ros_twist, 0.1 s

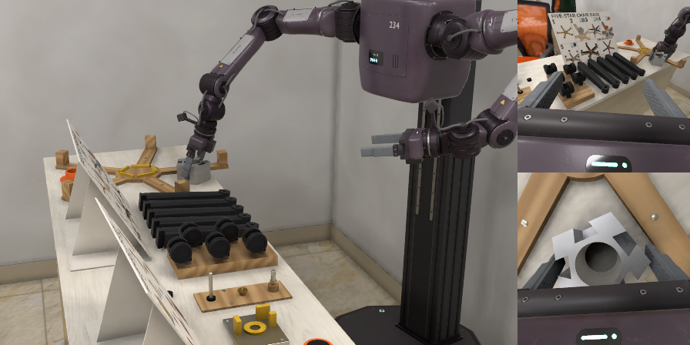R 473 -513 38, 23 -25 -94, -74 -68 0, 110. L 379 241 280, 61 -78 -15, -79 -61 -2, 110. Base. Camera 1446 1458 735, -50 -81 -31, -85 53 0

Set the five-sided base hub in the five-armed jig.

right_twist: {linear: {x: 0.000, y: 0.000, z: 0.000}, angular: {x: 0.00, y: 0.00, z: 0.00}}
right_gripper: {position: 0.093}
left_twist: {linear: {x: 0.000, y: 0.000, z: 0.000}, angular: {x: 0.00, y: 0.00, z: 0.00}}
left_gripper: {position: 0.110}
cmd_vel: {linear: {x: 0.000, y: 0.000}, angular: {z: 0.00}}
